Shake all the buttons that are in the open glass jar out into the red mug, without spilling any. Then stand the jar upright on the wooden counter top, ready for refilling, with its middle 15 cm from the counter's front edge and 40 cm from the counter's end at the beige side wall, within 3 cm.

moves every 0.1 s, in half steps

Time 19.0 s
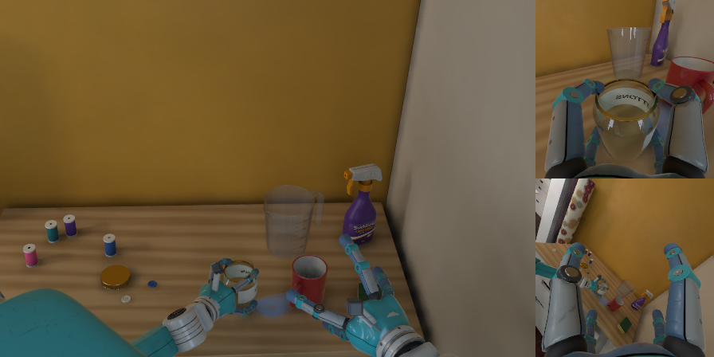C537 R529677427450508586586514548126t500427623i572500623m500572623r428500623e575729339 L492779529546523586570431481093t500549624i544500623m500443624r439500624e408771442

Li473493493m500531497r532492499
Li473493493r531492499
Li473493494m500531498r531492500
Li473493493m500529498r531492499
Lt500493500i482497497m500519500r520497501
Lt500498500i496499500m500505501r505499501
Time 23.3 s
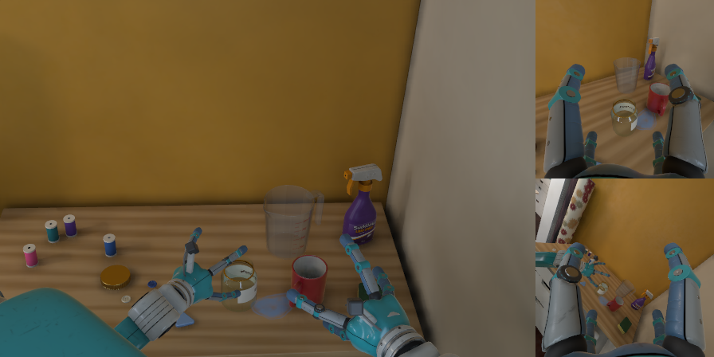C537 R529677427450508586586515548126t500427623i572500623m500572623r428500623e575729339 L481747509545523586570431481126t500573623i573500623m500427623r427500623e402773436

done
